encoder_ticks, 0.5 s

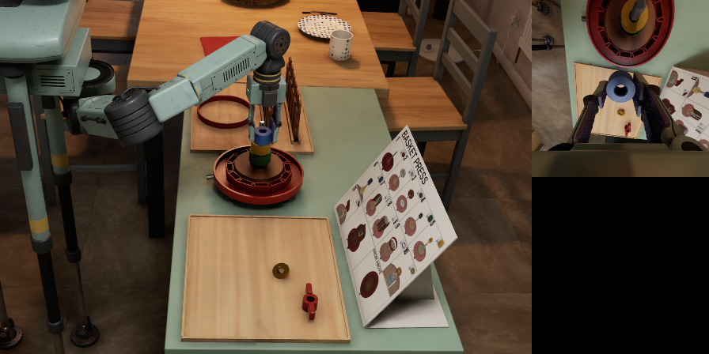R joints 70 115 -71 104 -61 101 -58, 650 -80 243, 0 0 -100, 99 17 0, 39. Torso joints 583. Base. Camera 522 -1548 1187, 8 80 -59, 100 -5 7
2840,3355,1246,3236,1357,3198,1389,39,583,0,0,2048

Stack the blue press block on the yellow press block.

2693,3369,1244,3235,1373,3189,1537,28,584,0,0,2048
